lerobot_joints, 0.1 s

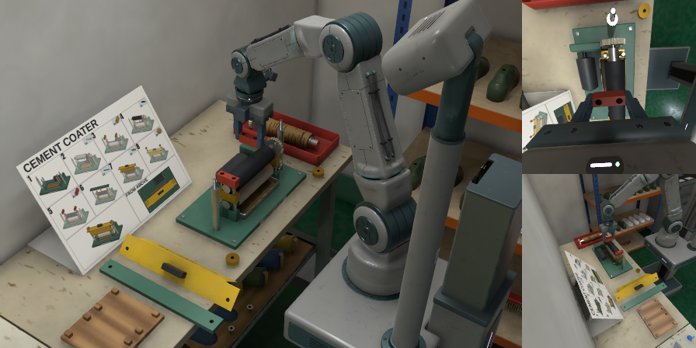R joints 18 18 4 107 -1 55 73, 507 -117 188, 0 0 -100, -100 -5 0, 55. Torso joints 484. Base. Camera -352 1030 1208, 46 -64 -62, -81 -59 1
{"j1.pos": 17.9, "j2.pos": 18.3, "j3.pos": 3.8, "j4.pos": 107.1, "j5.pos": -1.3, "j6.pos": 54.7, "j7.pos": 73.5, "grip.pos": 50, "t1.pos": 483.8, "forward.pos": 0.0, "left.pos": 0.0, "turn_left.pos": 0.0}

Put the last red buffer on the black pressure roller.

{"j1.pos": 24.3, "j2.pos": 19.5, "j3.pos": 4.5, "j4.pos": 105.9, "j5.pos": -1.9, "j6.pos": 54.8, "j7.pos": 68.1, "grip.pos": 46, "t1.pos": 483.4, "forward.pos": 0.0, "left.pos": 0.0, "turn_left.pos": 0.0}
